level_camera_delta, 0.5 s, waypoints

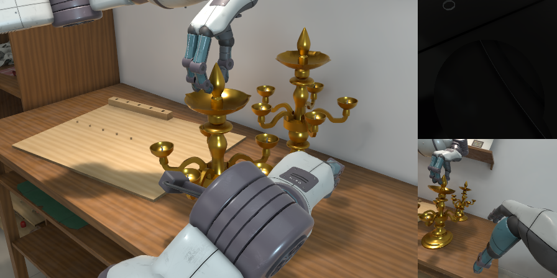R 96 387 565, 3 86 52, 65 -41 64, 119, tips 21 -14 152, 30 130 154, 6 130 155. L 0 293 899, -1 100 -2, 57 2 82, 47, tips 21 -24 153, 33 -92 155, 9 -92 154. Base. Camera 664, -1 42 91, 100 3 0

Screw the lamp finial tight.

R499499501500500500500t500500500i500500500m500500500 L411486487500500500509t500505500i500496500m500496500 B500500500
